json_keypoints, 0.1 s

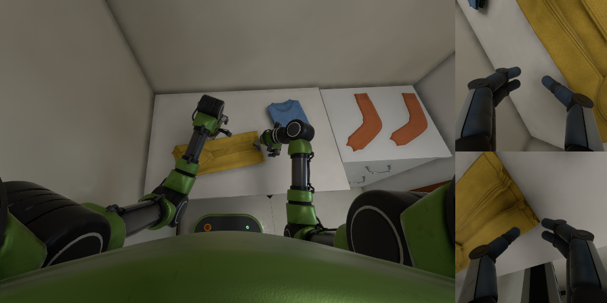R 445 -170 865, 3 3 -100, -30 -95 -4, 33, tips 0 -26 146, 12 24 147, -12 24 147. L 555 30 892, 50 -26 -83, -69 47 -56, 33, tips 0 26 145, 12 -24 146, -12 -24 147. Base. Camera 92 -1 1657, 40 0 -91, 0 -100 0
{"right": {"points": [441.3, -173.7, 984.8, 453.2, -144.5, 866.0, 437.2, -195.4, 863.9], "thumb": [0.0, -26.1, 145.8], "index": [11.5, 24.5, 146.8], "middle": [-11.5, 24.3, 147.0]}, "left": {"points": [495.0, 60.4, 991.4, 536.2, 42.1, 877.1, 572.8, 17.2, 906.6], "thumb": [0.0, 25.9, 145.4], "index": [11.5, -24.4, 146.5], "middle": [-11.5, -24.5, 146.6]}, "base": [0.0, 0.0, 0.000]}

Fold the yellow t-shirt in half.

{"right": {"points": [440.9, -173.9, 984.0, 453.0, -144.5, 865.3, 437.6, -195.7, 863.1], "thumb": [0.0, -25.7, 145.7], "index": [11.5, 24.4, 146.7], "middle": [-11.5, 23.8, 147.0]}, "left": {"points": [495.6, 58.1, 991.1, 536.2, 38.8, 876.7, 573.8, 15.4, 906.3], "index": [11.5, -23.7, 146.3], "middle": [-11.5, -24.4, 146.6]}}
